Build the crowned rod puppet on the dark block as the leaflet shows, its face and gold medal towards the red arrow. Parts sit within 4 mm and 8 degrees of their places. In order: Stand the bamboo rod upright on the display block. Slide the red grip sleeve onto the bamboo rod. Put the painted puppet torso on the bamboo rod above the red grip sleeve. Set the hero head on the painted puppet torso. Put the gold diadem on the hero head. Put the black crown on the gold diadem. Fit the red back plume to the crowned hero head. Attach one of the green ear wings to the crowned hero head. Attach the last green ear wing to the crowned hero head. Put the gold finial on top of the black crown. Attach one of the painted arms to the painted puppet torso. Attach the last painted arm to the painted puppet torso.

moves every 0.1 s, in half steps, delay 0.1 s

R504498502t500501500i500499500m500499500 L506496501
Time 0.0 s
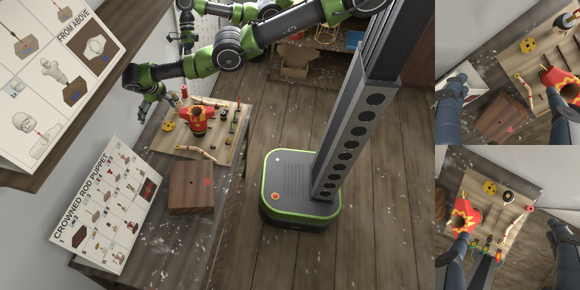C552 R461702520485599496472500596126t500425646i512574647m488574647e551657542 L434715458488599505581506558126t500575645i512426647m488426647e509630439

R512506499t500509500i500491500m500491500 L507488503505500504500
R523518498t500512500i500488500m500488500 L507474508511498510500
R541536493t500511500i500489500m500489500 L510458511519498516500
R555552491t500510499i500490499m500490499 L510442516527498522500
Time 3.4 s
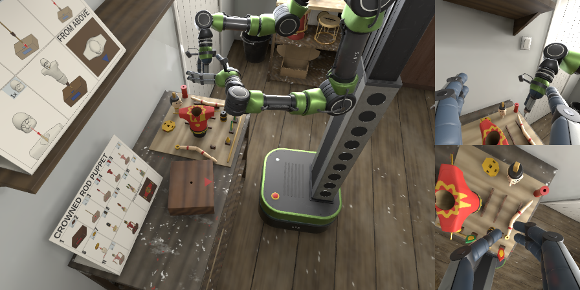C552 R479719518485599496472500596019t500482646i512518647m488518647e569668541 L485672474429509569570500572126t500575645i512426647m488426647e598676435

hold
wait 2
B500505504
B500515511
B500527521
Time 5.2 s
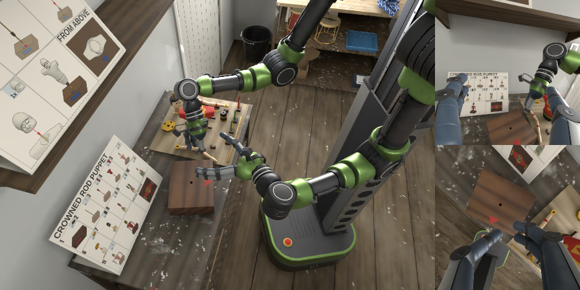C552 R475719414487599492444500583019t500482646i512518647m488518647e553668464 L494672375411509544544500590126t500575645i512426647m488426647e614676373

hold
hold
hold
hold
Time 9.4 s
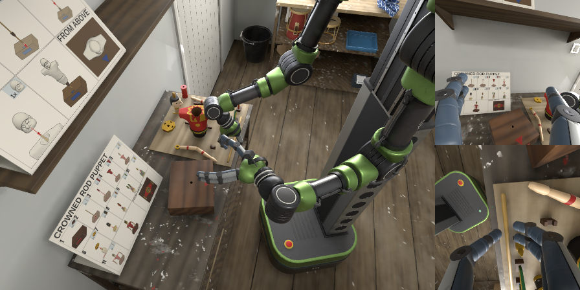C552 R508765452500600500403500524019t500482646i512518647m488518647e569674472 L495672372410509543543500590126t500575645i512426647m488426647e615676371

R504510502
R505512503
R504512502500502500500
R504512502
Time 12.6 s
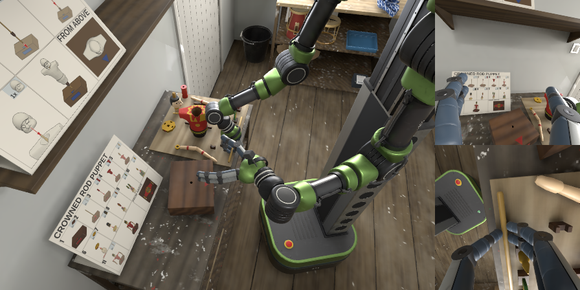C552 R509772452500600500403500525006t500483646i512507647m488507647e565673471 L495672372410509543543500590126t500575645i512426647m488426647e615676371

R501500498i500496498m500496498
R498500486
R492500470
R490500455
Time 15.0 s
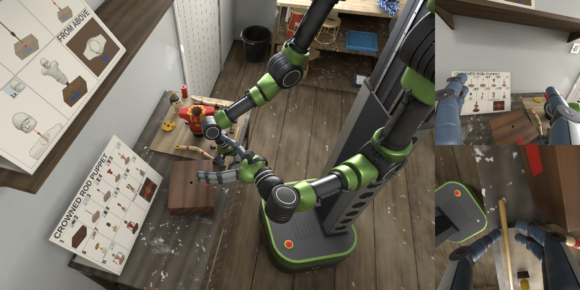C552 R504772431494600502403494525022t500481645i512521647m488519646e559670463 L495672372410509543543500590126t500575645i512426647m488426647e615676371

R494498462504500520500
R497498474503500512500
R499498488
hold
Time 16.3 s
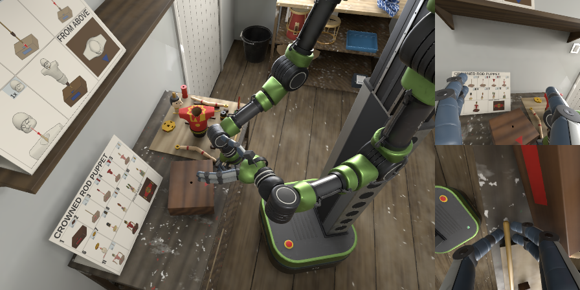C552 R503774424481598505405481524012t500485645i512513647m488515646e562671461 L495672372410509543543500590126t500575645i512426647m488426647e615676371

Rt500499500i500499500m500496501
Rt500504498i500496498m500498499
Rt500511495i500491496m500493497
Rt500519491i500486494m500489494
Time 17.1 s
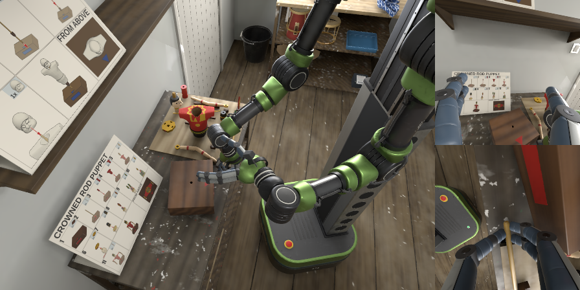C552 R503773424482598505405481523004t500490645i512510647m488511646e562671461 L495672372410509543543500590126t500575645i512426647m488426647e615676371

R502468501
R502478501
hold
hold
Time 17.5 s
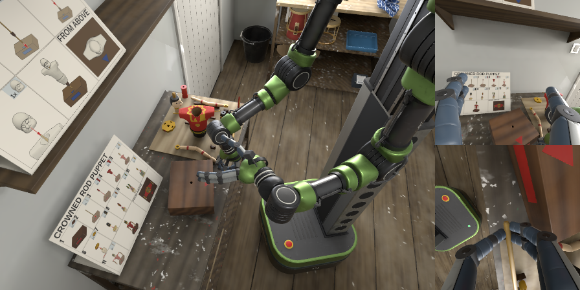C552 R503768424481598505405481523004t500490645i512510646m488511646e565672463 L495672372410509543543500590126t500575645i512426647m488426647e615676371

hold
R500476500493502506500
R500452500485504508500
R500422500474508512500
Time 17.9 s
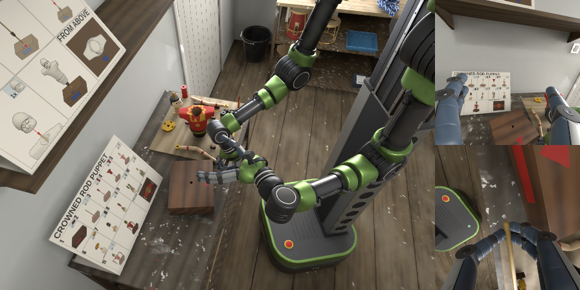C552 R503768424481598504405481523004t500490645i512510646m488511646e566673463 L495672372410509543543500590126t500575645i512426647m488426647e615676371

R499402497468510516500
R499388497464512520500
R499384497462512520500
R497384496461512521500
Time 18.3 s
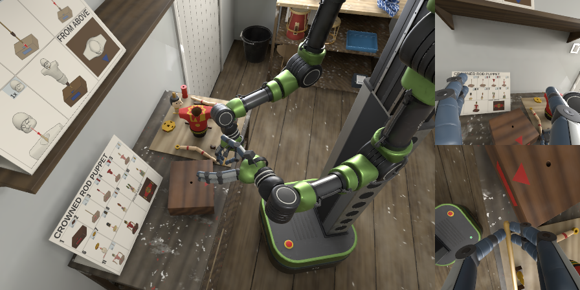C552 R502751423472595488408477533004t500490645i512510646m488511646e579676471 L495672372410509543543500590126t500575645i512426647m488426647e615676371

R497384496462510520500
R495384496461512521500
R495384496461512521500
R492386494461512521500
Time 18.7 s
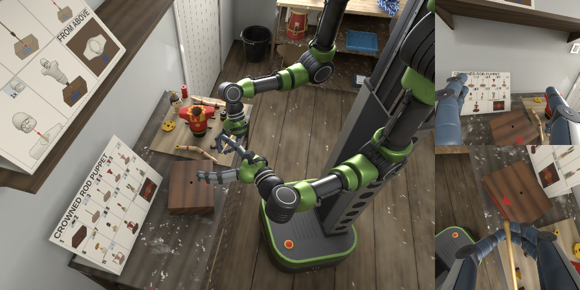C552 R501730422459586469414475545004t500490645i512510646m488511646e590677476 L495672372410509543543500590126t500575645i512426647m488426647e615676371

R488386492462510520500
R481384489462512520500
R472384484461512521500
R464386483461512521500
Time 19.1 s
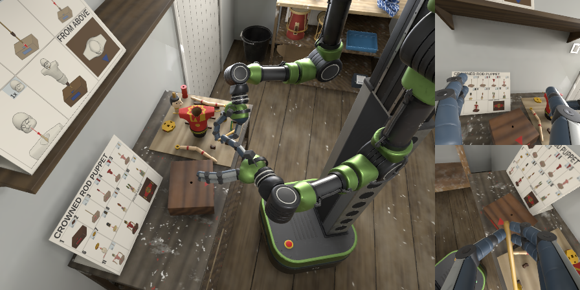C552 R499709420447571454421477556004t500490645i512510646m488511646e597676478 L495672372410509543543500590126t500575645i512426647m488426647e615676371

R457386479461510521500
R450386479461510521500
R447388477462512520500
R445388476462512520500
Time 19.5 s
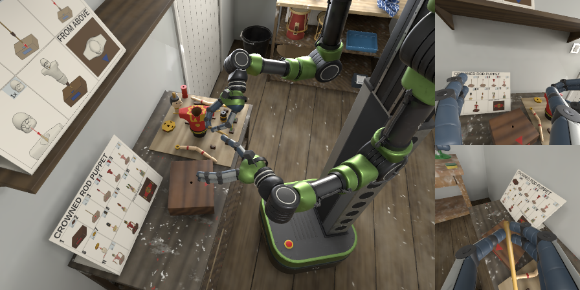C552 R491689416436551443427482566004t500490645i512510646m488511646e596676478 L495672372410509543543500590126t500575645i512426647m488426647e615676371

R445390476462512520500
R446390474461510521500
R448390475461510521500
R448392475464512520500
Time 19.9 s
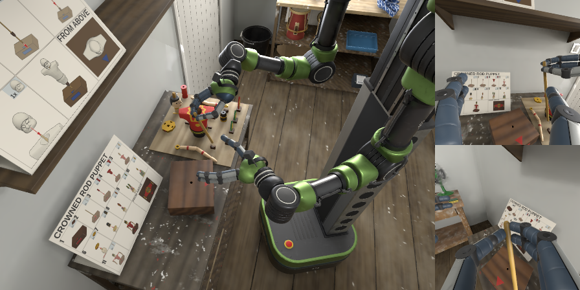C552 R480668411427529439434491575004t500490645i512510646m488511646e590677476 L495672372410509543543500590126t500575645i512426647m488426647e615676371

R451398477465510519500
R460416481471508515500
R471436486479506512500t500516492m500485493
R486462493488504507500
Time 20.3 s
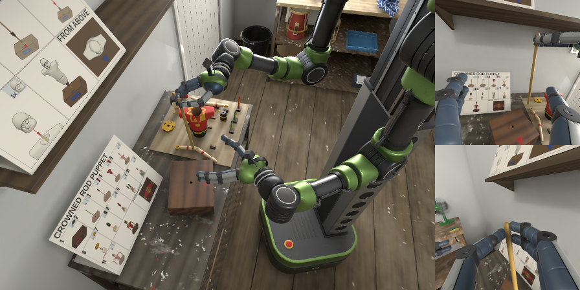C552 R471650407421508439439501579004t500490644i512510647m488511646e583676474 L495672372410509543543500590126t500575645i512426647m488426647e615676371

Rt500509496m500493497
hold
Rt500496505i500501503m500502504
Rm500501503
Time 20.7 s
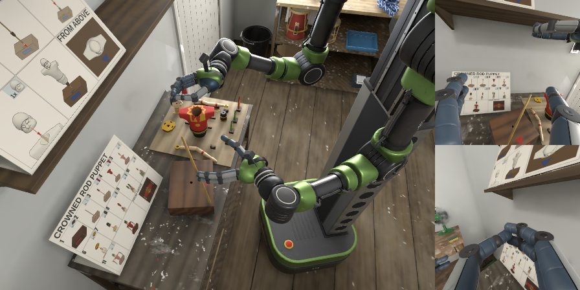C552 R469645406420502440440503580000t500498641i512504644m488504643e581676474 L495672372410509543543500590126t500575645i512426647m488426647e615676371

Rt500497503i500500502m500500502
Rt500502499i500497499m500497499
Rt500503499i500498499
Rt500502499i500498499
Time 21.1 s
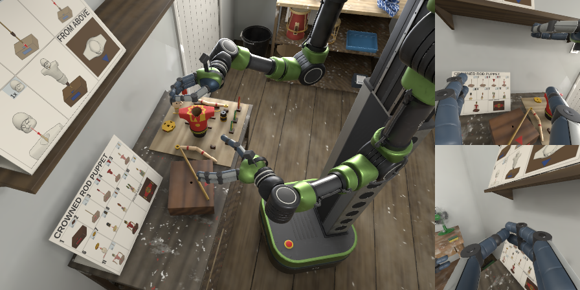C552 R469645406420502440440503580000t500495645i512505647m488506647e581676474 L495672372410509543543500590126t500575645i512426647m488426647e615676371

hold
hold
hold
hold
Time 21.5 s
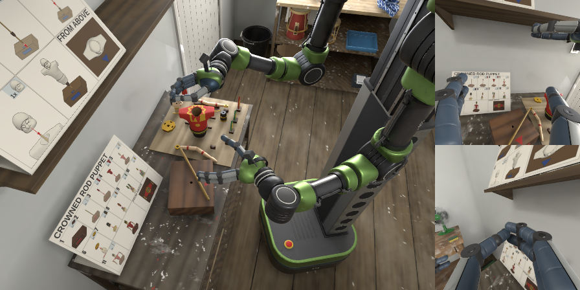C552 R469645406420502440440503580000t500496645i512504646m488505646e581676474 L495672372410509543543500590126t500575645i512426647m488426647e615676371

hold
R503522508495506491500
R503548517486510482500t500499500i500500499m500501500
R503580526479518470500t500493501i500506500m500506500
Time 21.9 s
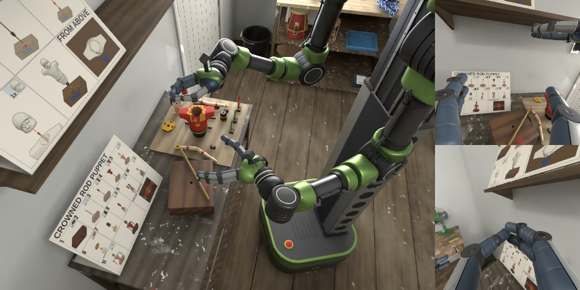C552 R469645406420502441441503580000t500496645i512504646m488505646e581676474 L495672372410509543543500590126t500575645i512426647m488426647e615676371

R502598532475522464500t500487501i500512500m500511500
R503612537473526458500t500487501i500512501m500512501
R502616538470526457500
R501620540470526455500m500504500
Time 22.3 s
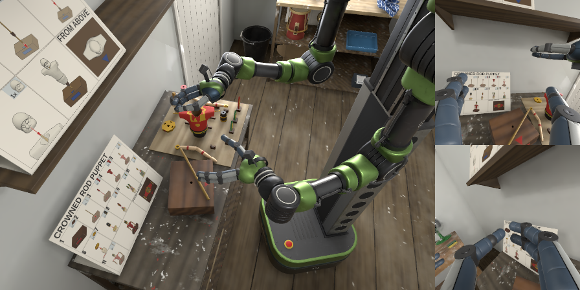C552 R468662412414513450455527585011t500485645i512513646m488513646e590677476 L495672372410509543543500590126t500575645i512426647m488426647e615676371

R501620540470526455500i500502500
R501618540470528455500
R502618538470528457500
R502618538470528457500
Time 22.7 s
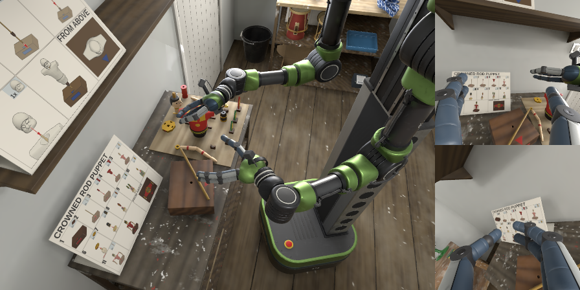C552 R468684419413529460480552583019t500481646i512517647m488517646e597676478 L495672372410509543543500590126t500575645i512426647m488426647e615676371

R501620540470528455500
R501618540470526455500
R499618539470526455500
R499618539472526456500
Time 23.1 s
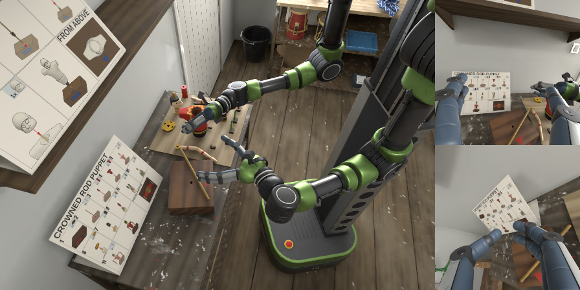C552 R468706426417546468510569572019t500481646i512518647m488517646e598676478 L495672372410509543543500590126t500575645i512426647m488426647e615676371

R499618539470528455500
R498616541470528455500
R497616539472526456500
R496614536473524458500
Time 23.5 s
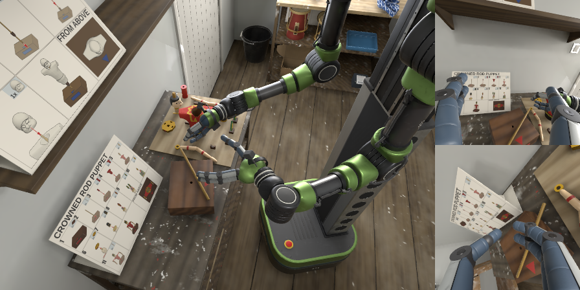C552 R467728433427562470541573554019t500481646i512518647m488517646e594676477 L495672372410509543543500590126t500575645i512426647m488426647e615676371

R491608529475522464500
R485588517483516474500
R482562505492510485500
R487534498
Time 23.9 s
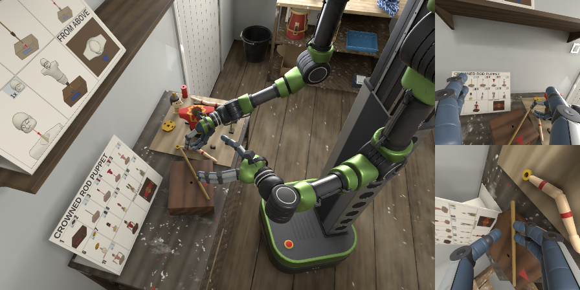C552 R466748438439573469563569537019t500481646i512518647m488517646e585676475 L495672372410509543543500590126t500575645i512426647m488426647e615676371

R495514497499502497500
hold
hold
hold
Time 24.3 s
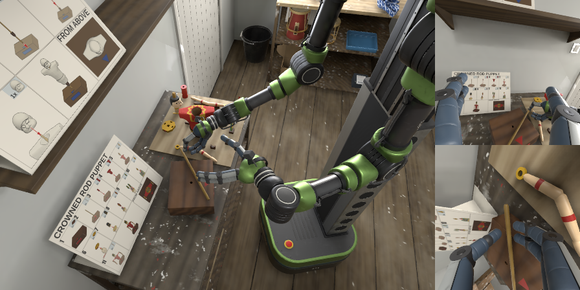C552 R464753438440574469566567534019t500481646i512518647m488517646e580676474 L495672372410509543543500590126t500575645i512426647m488426647e615676371

R493512497
R482526491501500498500
R477532489
R477528489
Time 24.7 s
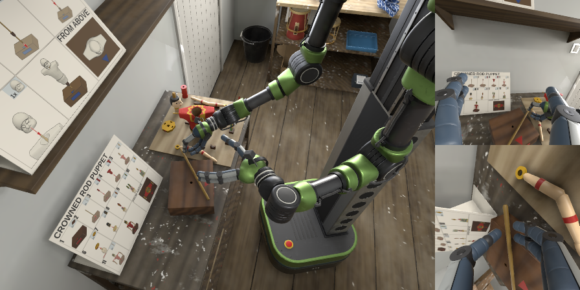C552 R463755438441574469566567534019t500481646i512518647m488517646e577676474 L496672372410509543543500590126t500575645i512426647m488426647e615676371

R486518493
hold
hold
R503498499t500505500i500496500m500496500
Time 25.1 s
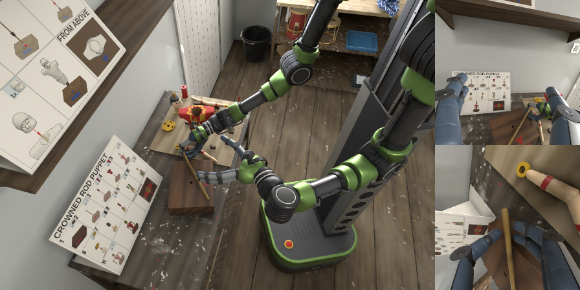C552 R459759436441575469566566534019t500481646i512518647m488517646e570674472 L495672372410509543543500590126t500575645i512426647m488426647e615676371

Ri500495500
Rt500505500i500495500m500496500
Rt500506500i500495500m500496500
Rt500506500i500495500m500496500
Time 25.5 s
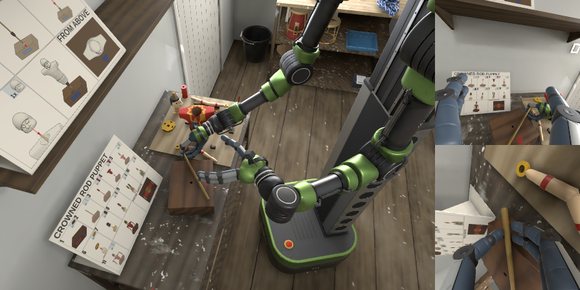C552 R460759436441575469566567534011t500486646i512514647m488514646e570674472 L495672372410509543543500590126t500575645i512426647m488426647e615676371

Rt500501500i500495500m500496500
Rt500502499i500498499m500499500
Rt500509496i500493497m500495498
Rt500517492i500489495m500490496
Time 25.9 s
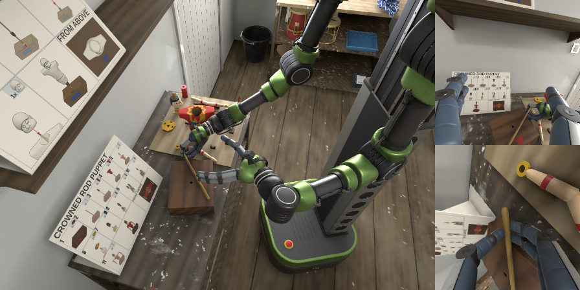C552 R459759436441575469566566534007t500487647i512511648m488512647e570674472 L495672372410509543543500590126t500575645i512426647m488426647e615676371

Rt500521489i500485493m500486493
R502498501
R502488501t500518491i500484493
R502476501m500485494
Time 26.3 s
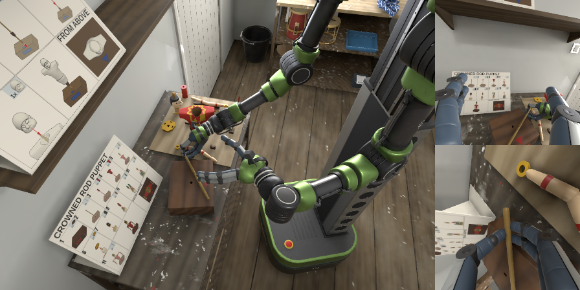C552 R459759436441575469566566534004t500491644i512511647m488511646e570674472 L495672372410509543543500590126t500575645i512426647m488426647e615676371

R502466501t500517492m500485493
R502468501
R502476501
hold
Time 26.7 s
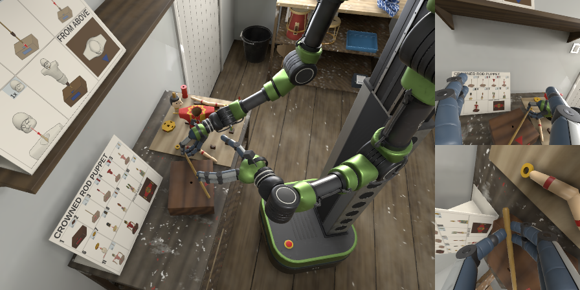C552 R460755436441575469566566535004t500491644i512511647m488512646e574675473 L495672372410509543543500590126t500575645i512426647m488426647e615676371

hold
hold
R493486497503496508500
R485472495508492515500
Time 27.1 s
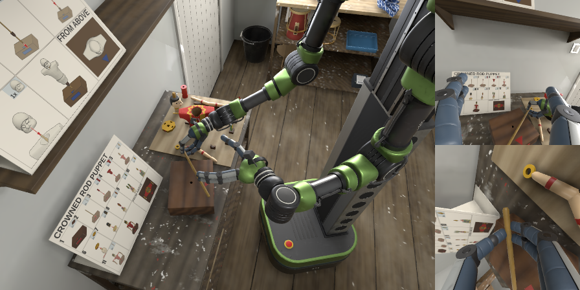C552 R459753436441575469566566535004t500491644i512511647m488512646e575675473 L495672372410509543543500590126t500575645i512426647m488426647e615676371

R475456492512486521500
R473448492515484525500
R471444491516482527500
R472444489515482529500
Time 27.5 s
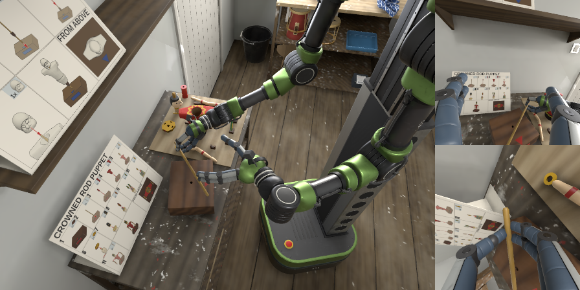C552 R455745435434569470554571545004t500491644i512511647m488512646e574675473 L495672372410509543543500590126t500575645i512426647m488426647e615676371

R473442487515482529500
R478444485515482529500t500516493i500483492m500484493
R482442482518482528500
R484444482518482528500
